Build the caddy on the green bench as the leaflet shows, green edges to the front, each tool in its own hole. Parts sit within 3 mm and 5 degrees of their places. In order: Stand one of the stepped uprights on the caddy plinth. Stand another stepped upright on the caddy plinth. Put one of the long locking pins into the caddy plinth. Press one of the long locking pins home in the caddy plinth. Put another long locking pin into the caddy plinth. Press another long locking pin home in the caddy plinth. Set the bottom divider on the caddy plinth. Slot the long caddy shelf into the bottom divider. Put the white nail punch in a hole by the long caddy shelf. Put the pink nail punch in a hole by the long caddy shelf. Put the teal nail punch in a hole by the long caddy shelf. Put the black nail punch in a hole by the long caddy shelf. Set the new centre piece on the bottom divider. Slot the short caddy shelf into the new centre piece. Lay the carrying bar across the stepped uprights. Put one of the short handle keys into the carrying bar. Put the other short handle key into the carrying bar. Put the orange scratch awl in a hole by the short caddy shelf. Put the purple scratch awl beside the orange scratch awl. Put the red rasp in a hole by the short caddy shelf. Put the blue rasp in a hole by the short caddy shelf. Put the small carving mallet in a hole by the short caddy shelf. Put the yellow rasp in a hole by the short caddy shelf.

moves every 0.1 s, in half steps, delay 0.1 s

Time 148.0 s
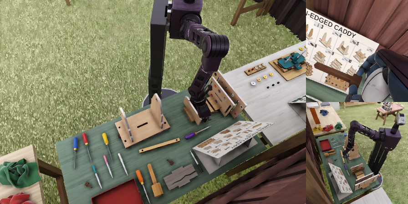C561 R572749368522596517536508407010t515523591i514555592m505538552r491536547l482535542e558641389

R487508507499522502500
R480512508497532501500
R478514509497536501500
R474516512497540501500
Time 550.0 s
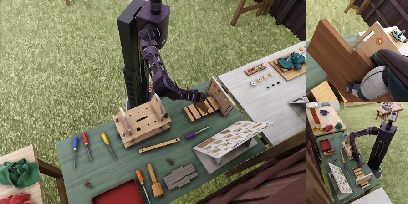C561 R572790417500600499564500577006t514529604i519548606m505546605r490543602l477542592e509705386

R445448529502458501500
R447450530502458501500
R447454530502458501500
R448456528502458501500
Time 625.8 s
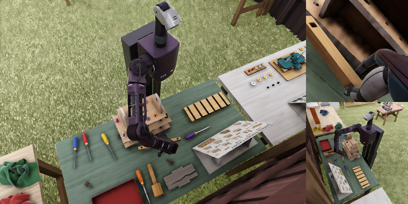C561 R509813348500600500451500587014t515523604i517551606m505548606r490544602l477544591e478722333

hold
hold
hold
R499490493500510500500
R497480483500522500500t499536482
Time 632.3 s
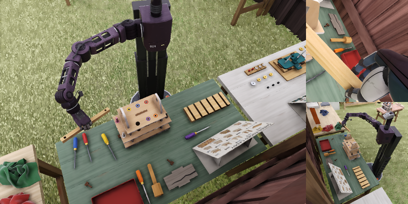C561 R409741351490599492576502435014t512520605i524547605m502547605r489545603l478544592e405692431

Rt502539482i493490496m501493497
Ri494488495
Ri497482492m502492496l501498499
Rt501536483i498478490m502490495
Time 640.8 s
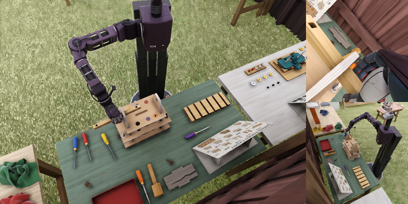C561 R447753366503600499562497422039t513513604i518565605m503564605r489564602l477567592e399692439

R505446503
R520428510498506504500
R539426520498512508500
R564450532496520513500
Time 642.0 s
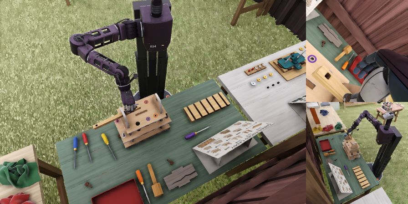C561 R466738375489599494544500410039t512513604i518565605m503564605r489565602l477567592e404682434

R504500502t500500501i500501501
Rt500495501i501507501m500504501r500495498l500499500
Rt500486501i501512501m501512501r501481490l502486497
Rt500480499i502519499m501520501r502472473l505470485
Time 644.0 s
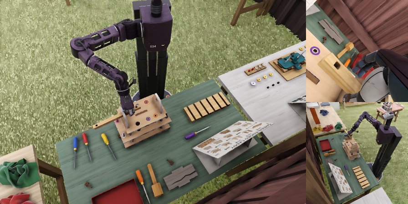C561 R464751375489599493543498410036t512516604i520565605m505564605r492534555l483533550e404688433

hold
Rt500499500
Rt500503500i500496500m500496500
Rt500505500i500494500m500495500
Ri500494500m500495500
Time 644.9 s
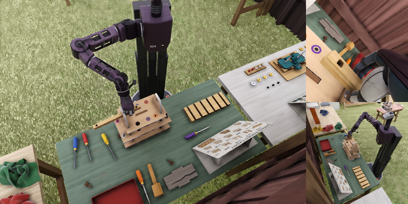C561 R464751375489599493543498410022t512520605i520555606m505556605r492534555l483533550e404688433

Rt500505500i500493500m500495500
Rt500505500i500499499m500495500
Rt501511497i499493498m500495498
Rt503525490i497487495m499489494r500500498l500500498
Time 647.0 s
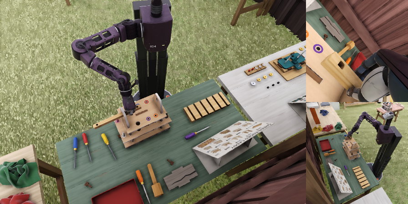C561 R466752376483598492543500410014t511525604i517551606m503551605r492535548l482535543e406688430

R535500520498502504500e525490477
R545500522i496481491m498483491r500501500
R549500522499500502500
R551500523
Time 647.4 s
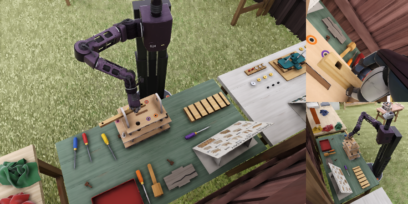C561 R474752380482598491543500410014t512524604i523549605m502551605r492536547l482535542e411686425

R550498525
R548498524
R548498524
R545500522
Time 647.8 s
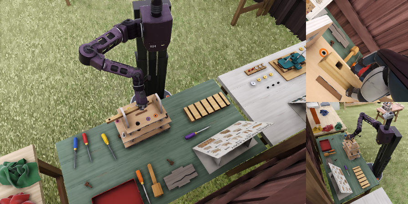C561 R483752384481598491543500410014t512523604i524549605m501550605r492536547l482535542e418686420

R530498515
Ri492481491m504483490
hold
hold
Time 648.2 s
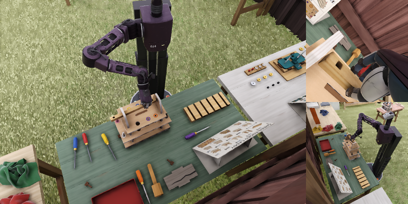C561 R487752386481598491543500410014t512523604i523549605m501550605r492536547l482535542e421686418

hold
Ri493480490
R502500501
hold
hold
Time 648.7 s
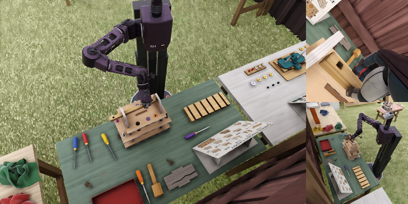C561 R487752386482598491543500410014t511524604i519550605m501550605r492536547l482535542e421686418

hold
R504500502502500501500
R506500501503502504500
R508500502504502504500
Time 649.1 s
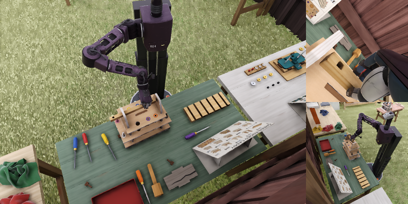C561 R487752386481598492543501410014t511524604i518550605m501550605r492536547l482535542e422686417

R510500503503502504500e517486493
Rt505537481i498480491m503482490e511490496
hold
hold
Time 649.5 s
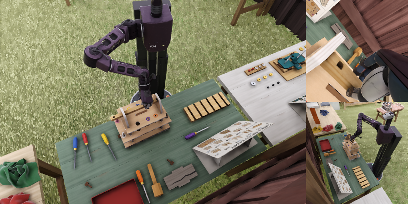C561 R488753386479598494542503409014t511524604i519550605m504550605r492536547l482535542e424684416

Rm500484492
hold
R505498503
R509498504m498486493
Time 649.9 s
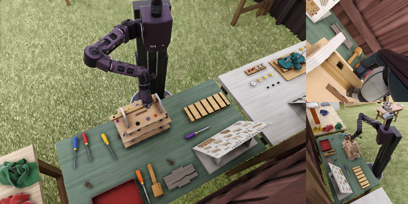C561 R488753386479598494542503409014t511524604i519550605m507550605r492536547l482535542e424684416

R511498505
R513498506
R513498506
R513500506
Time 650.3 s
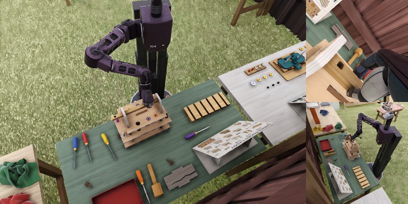C561 R490752387479598494542503409014t511524604i519550605m507550605r492536547l482535542e426684415

R512500508
R514500507
R514500507
R514500507
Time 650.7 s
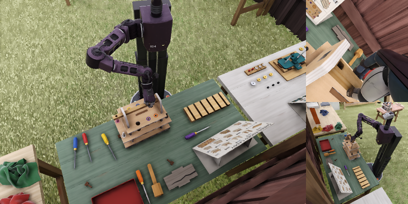C561 R492752388479598494542503409014t511524604i519550605m507550605r492536547l482535542e428684414

R514500507
R514500507
R514500507
R514500507t507537481
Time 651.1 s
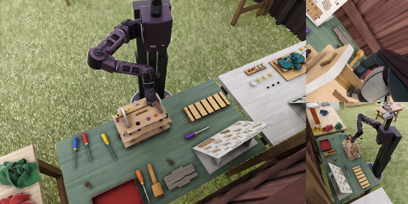C561 R494752389479598494542503409014t511524604i519550605m507550605r492536547l482535542e430684413

R514500507
R513500509e513490496
R513500509e518484496
R514500507e518482496
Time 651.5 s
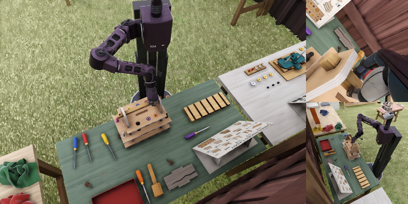C561 R497752390479598493542503409014t511524604i519550605m507550605r492536547l482535542e433683412

R513500506e511490496
Rm497485492e507492499
hold
hold
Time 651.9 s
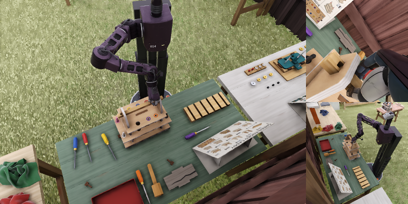C561 R498752390479598494542503409014t511524604i519550605m508550605r492536547l482535542e435681411

Rt508538480
Rt506529488i499485494m497488494
Rt502511497i500495498m499496498
Rt499499500i499501500m500501500
Rt499497500i498503500m501503500
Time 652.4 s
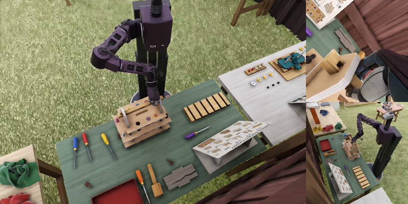C561 R498752390479598494542503409017t511521605i519551606m507552605r492536547l482535542e435681411

Rt500496500i499505500m501505500
Rt501489499i500515499m500514499r500498502l500499503
Rt501491500i501513500m499512500r500497503l501497503
Rt501496500i501508500m499507500r500499505l500499504
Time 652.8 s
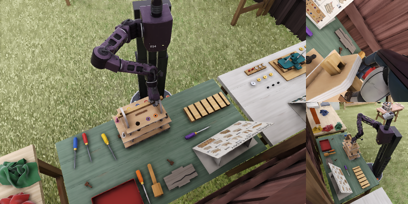C561 R498753390479598494542503409038t512513604i519563605m507563605r492534549l482534545e435681411

Ri501501500m498502500r500500503l501498503
Rt501502500m499500500r500500502
Rr500500502l501499502
hold
Rr500500502l500500501
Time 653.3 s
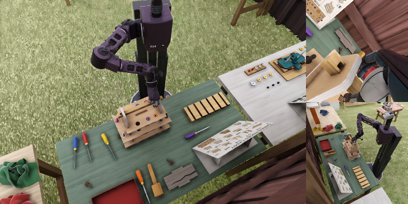C561 R498753390479598494542503409038t513514604i520565605m506565605r492534554l482532549e435681411

Rr500500502l500500501
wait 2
Rl500501501
R501496503
R497478501
R494454499
R486436506
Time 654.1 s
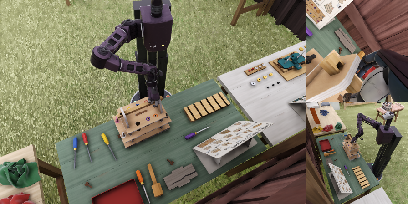C561 R497748390479598494542503409038t513514604i520565605m506565605r492534555l482533550e433678413

R479430516e468446533
R473446527e473444536
R475466532e476460530
R486486524
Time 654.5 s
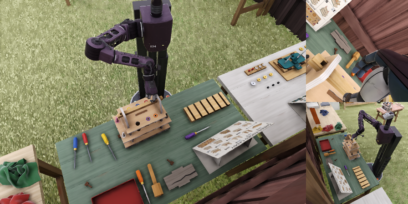C561 R493738393480598493542503409038t513514604i520565605m506565605r492534555l482533550e428669419

hold
hold
hold
hold
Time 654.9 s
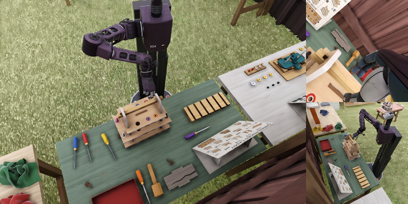C561 R491737395479598494542503409038t513514604i520565605m506565605r492534555l482533550e427669420

hold
Rt500497501i499504501m499496499
Rt500490501i497512501m498486491
Rt500482500i496518500m499475476
Rt500480498i495519498m500479467
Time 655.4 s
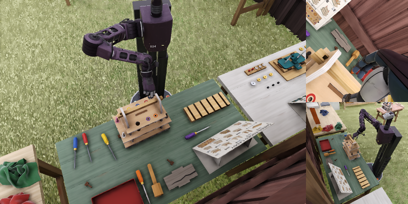C561 R491737395479598494542503409043t512508605i518573606m504554599r492534555l482533550e427669420

Rt500485498i495513497m501488469
Ri497506498m501496485
Rm500499493
Rm500500497
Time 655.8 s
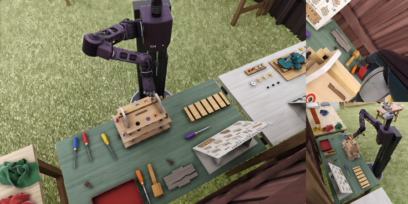C561 R491737395479598494542503409061t512490603i513589604m505537565r492534555l482533550e427669420

hold
B501498500
B504492500
B509484501
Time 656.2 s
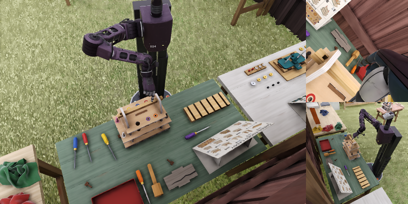C561 R491737395479598493542503409061t512489603i513589604m505537563r492534555l482533550e426669419

B514476502
B518468502
B522460502
B525454503
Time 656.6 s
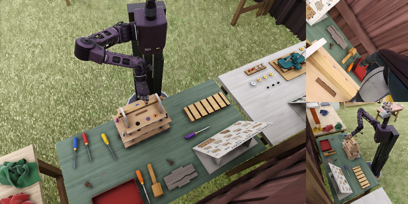C561 R477737383479598493543503410061t512489603i513589604m505537563r492534555l482533550e414669409

B528449504
B531445504
B533443503
B533441504
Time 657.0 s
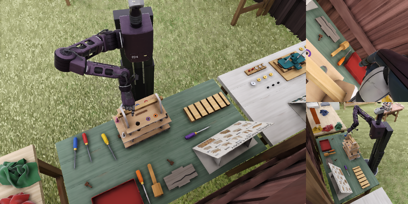C561 R456737366479598493544503410061t512489603i513589604m505537563r492534555l482533550e394669391

B533440504
B533440504
B532443503
B530446503
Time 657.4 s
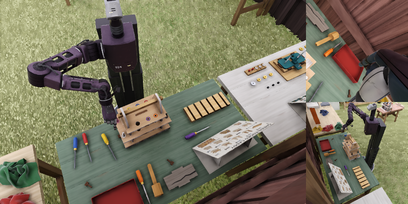C561 R437737349480598493545503411061t512489603i513589604m505537563r492534555l482533550e373669372

B528450503
B525455503
B522461503
B518468502
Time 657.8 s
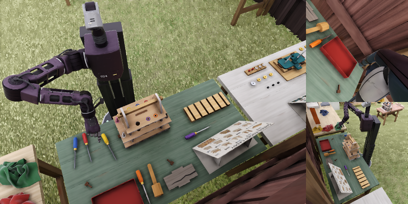C561 R420737333480598493545503411061t512489603i513589604m505537563r492534555l482533550e357669356

B513476502
B508485501
B504493500
hold
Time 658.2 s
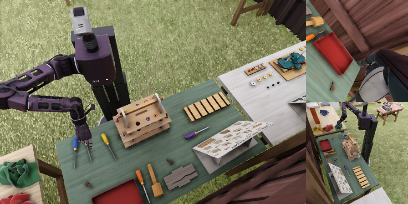C561 R415737329480598493546503411061t512489603i513589604m505537563r492534555l482533550e351668351

hold
hold
hold
R494526486501508494500
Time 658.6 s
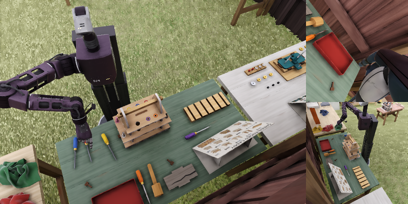C561 R415737329479598493546503411061t512489603i513589604m505537563r492534555l482533550e350669351

R492552471501518489500
R488578456500528482500
R484590447499532479500
R480598445499534479500e487576487
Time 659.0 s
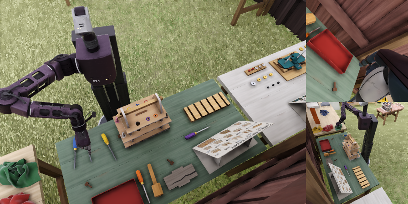C561 R413753320491599496528499404061t512489603i513589604m505537563r492534555l482533550e348681348

R479598449499536479500t500505501i500495501e492570489
R477596453497536479500t500510499i499490499e495570493
R476598454497536479500t501510501i500491502
R474598458497536479500t501521501i501480502m500500498r500500498l500500498
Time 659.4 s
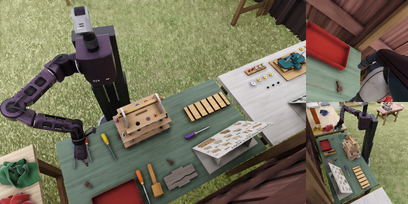C561 R409771311502600497506497400047t513498604i512580604m505537563r492534555l482533550e347695346

R473596460497536479500t500502498i500495495m500499500r499500500l500499500
R471594463496536478500t500504491i500493485r500500501l500500501
R472594466496536478500t500502486i500499486m500500501l500500501e503572508
R470594470496536478500t500506489i501495492e507568508
